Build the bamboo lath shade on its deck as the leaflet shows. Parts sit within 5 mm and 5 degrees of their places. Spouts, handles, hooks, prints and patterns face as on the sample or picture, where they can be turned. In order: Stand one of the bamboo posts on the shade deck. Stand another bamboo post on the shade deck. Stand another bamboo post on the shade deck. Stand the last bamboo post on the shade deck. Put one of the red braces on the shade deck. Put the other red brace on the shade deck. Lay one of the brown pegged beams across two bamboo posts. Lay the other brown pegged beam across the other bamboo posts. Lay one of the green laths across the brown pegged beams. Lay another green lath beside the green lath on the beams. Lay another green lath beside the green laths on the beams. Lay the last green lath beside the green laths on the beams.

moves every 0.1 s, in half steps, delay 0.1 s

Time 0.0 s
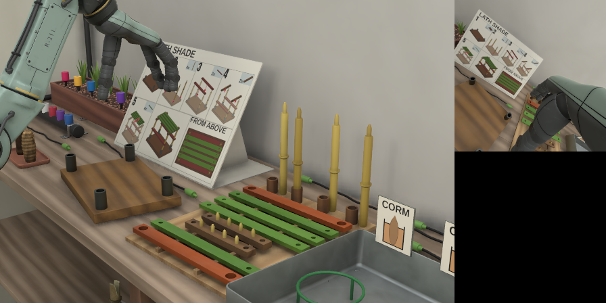C519 R453574572500600500581500559115t519487648i527625649m505626650r484626645e391585518

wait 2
Ri501500500m501500500r500488501
Ri502500500m502500500r500451492
Ri503500500m502500500r502430465
Rm502500500r503442438
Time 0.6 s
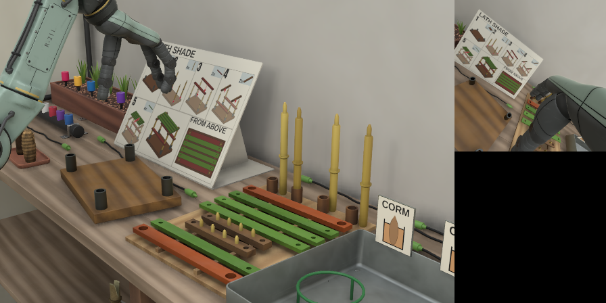C519 R453574572500600500581500559115t519487648i529625649m507626650r483575635e391585518

Rr503474446
Rr501495471
hold
Ri500499500
